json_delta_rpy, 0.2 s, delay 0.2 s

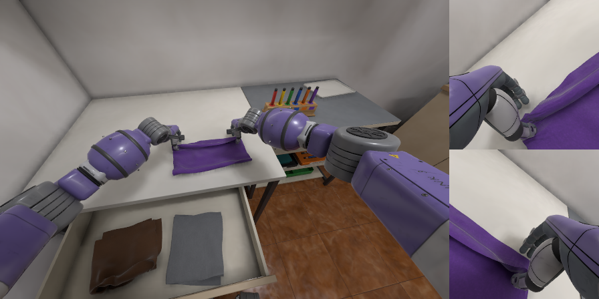R 678 -53 825, 7 2 -100, 97 23 7, 38, tips 15 21 124, 21 73 125, 4 73 125, -13 74 122. L 634 218 825, 8 1 -100, -99 -6 -8, 36, tips 15 -22 125, 21 -72 125, 4 -72 125, -13 -73 121. Base. Head 0 49. Camera 157 0 1330, 66 0 -75, 0 -100 0

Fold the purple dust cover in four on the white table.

{"right": {"position": {"x": -0.5, "y": 0.5, "z": 5.6}, "rotation": {"roll": 0.0, "pitch": 0.2, "yaw": 0.0}, "grip": 0.42}, "left": {"position": {"x": 0.0, "y": -0.6, "z": 5.6}, "rotation": {"roll": 0.0, "pitch": 0.2, "yaw": 0.0}, "grip": 0.41}}
